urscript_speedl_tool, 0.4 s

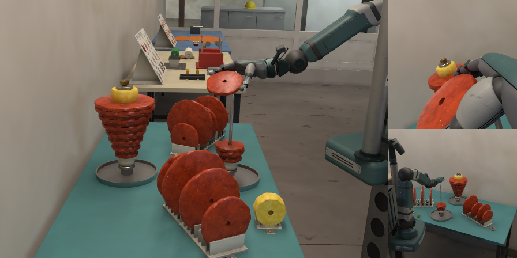R 111 307 1408, -67 43 -60, -71 -16 68, 96, tips 14 -13 122, 22 109 122, 4 102 125. Base. Camera 665, 1 31 95, 100 -2 0

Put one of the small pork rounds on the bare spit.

speedl(in_tool([-0.025, 0.039, -0.130, -0.29, 0.75, 0.41]), a=5)
rq_move(18)
set_thumb([0.000, 0.000, 0.000])
set_index([0.000, 0.000, 0.000])
set_middle([0.000, 0.000, 0.000])
set_base([0.000, 0.000, 0.000])
